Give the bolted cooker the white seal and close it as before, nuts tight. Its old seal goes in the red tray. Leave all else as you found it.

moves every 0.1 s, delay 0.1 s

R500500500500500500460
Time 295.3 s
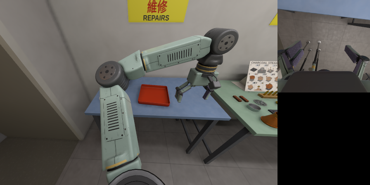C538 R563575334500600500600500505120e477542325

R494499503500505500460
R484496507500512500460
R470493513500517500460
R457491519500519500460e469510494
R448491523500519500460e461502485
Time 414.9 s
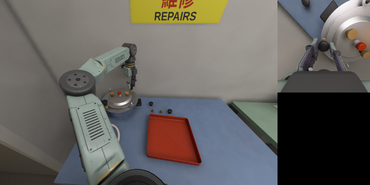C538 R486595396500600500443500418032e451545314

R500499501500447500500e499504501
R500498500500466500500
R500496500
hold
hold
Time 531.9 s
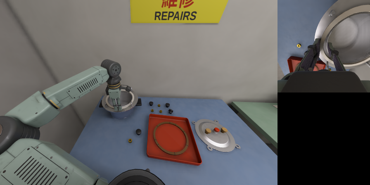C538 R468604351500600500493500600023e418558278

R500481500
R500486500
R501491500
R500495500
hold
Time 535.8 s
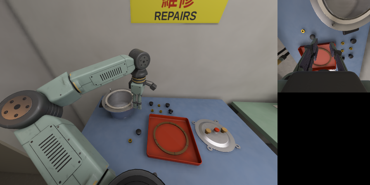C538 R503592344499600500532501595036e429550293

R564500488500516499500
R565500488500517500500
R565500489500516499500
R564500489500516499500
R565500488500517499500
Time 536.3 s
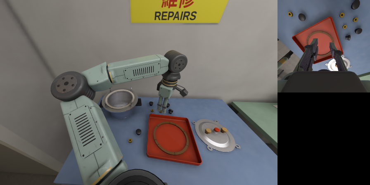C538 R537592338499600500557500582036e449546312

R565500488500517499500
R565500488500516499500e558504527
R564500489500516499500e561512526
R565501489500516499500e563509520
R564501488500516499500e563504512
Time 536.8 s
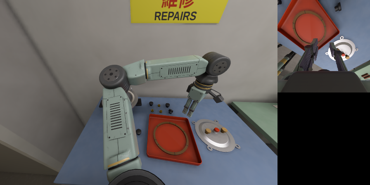C538 R570592332499600500579501561036e478546327

R562501489500516499500e561503506
R554507490500517499500e553506503
R546516493501517499500e544511502
R534530495501516499500
R526543496500516499500
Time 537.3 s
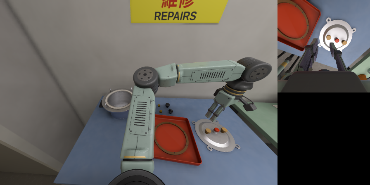C538 R598597326499600500594501535036e508549330

R515547498500516499500e512520505
R507542500500516499500e504515504
R502531500500514499500
R500521500500510499500
R499512500500505500500
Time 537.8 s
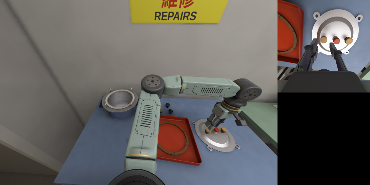C538 R604617325500600499600500509036e515559333

R500506501
hold
R500501500
hold
hold
R500510500
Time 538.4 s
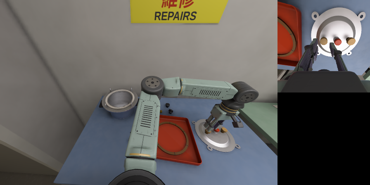C538 R604619325500600499600500507036e514561333

R500520500
R500523500
R500519500
R500512500501500499500
R499507500
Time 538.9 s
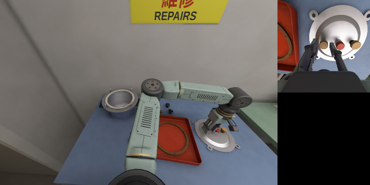C538 R604627325500600499600500507036e515564334

hold
R500501500
hold
R500500500500500500479
hold
hold
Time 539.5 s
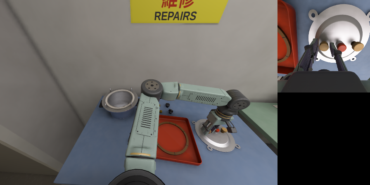C538 R604629325500600500600500507036e514565334

hold
R500500500
hold
hold
hold
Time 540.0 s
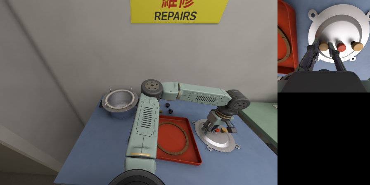C538 R604629325500600500600500507027e514565334

hold
hold
R500494500500500497500
R500487500500500494500
R501475500
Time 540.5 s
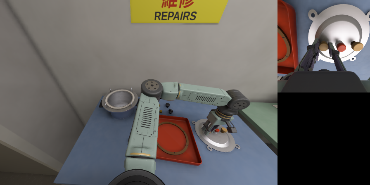C538 R604629325501600500600499507027e513565334

R500465500
R501454500
R501445500
R500440500
R498441500
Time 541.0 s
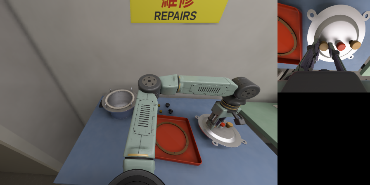C538 R604611325504600500600496507027e512557332

R493442502
R489448504
R483456506
R478469507
R470481510
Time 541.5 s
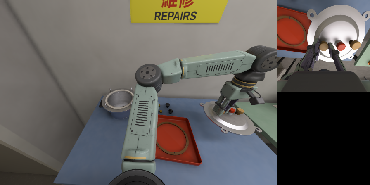C538 R600584327505600500600495506027e509545329

R464490512
R457496514
R450498516
R446498517
R445497518
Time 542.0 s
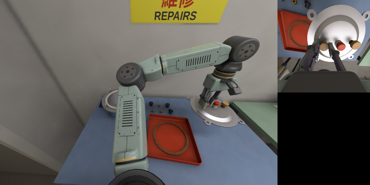C538 R580580333505600500600495506027e491545329

R445497518500500499500
R446498518
R444498518
R444498518e453504481
R446497518e454497475
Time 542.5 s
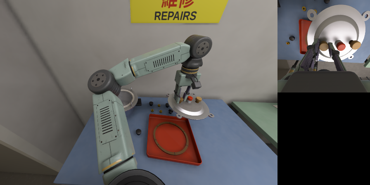C538 R552580342505600500600495506027e466551324

R445497518e458500475
R446497518e462500474
R446498518e464497471
R446497517e468500473
R445497518e471505476
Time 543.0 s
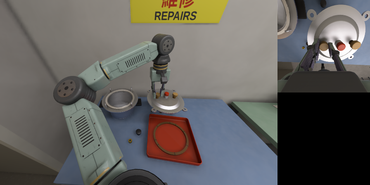C538 R523580352505600500600495506027e445550311

R446497518e475497473
R445498518e477496473
R445497517e480503478
R446497518e483508483
R446498518e487500482
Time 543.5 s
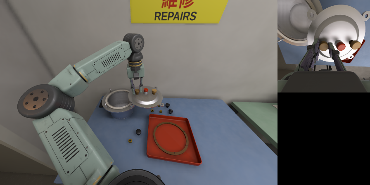C538 R495580361505600500600495506027e433550299

R446498518e490493482
R447497517e492496486
R448497517e494502492
R455500515e495506495
R463502512e496506497
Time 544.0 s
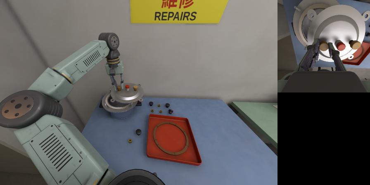C538 R467580370505600500600495506027e428550293

R475505508e497506499
R486508505e497507499
R494508503e497507499
R499505501e498504499
R500502499e498503499
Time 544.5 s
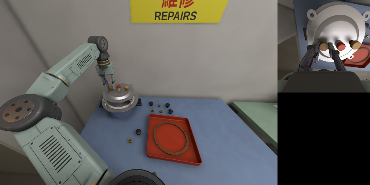C538 R454584374505600500600495506027e427553292

R501500499500500498500e499502499
Re499501499
hold
R500497500500500498500
hold
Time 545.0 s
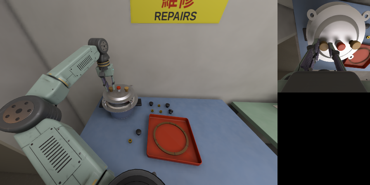C538 R454586374505600500600495506027e426554292

hold
R501501499501500497500
R500505499501500496500
R499507499501500496500
R500506499500500497500
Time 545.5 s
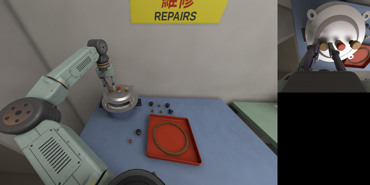C538 R454588374508600501600492506027e425556291

R501503499
R501502500500500498500
R500500500
hold
hold
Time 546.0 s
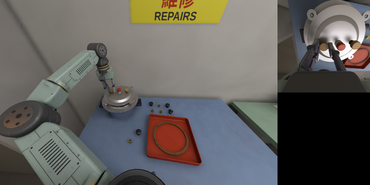C538 R454591374509600501599491507027e424558291

hold
hold
hold
R500496499
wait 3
R500504500
R500510500
